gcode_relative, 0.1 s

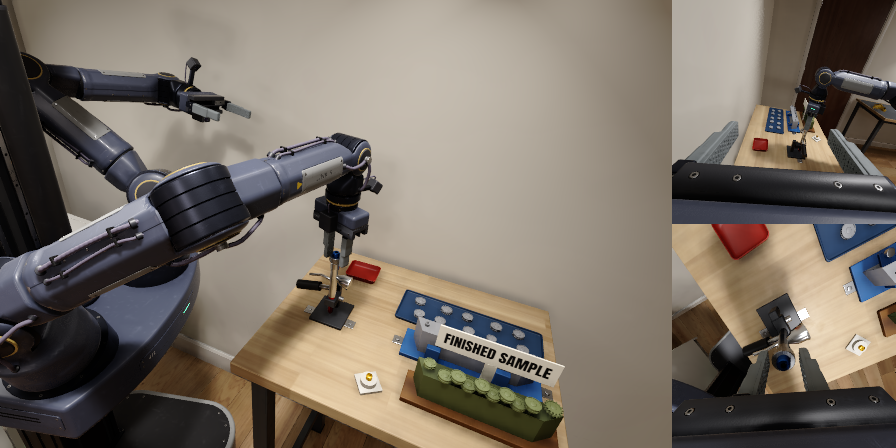R 499 110 173, 0 0 -100, 78 -63 0, 36. L 182 376 377, 93 -34 -13, -32 -94 12, 110. Base. Camera 535 -544 606, -6 88 -48, 99 11 9

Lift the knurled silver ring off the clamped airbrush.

T1 G91 G1 X-0.1 Y0.8 Z1.0 A0.0 B0.0 C-11.3 S41.8
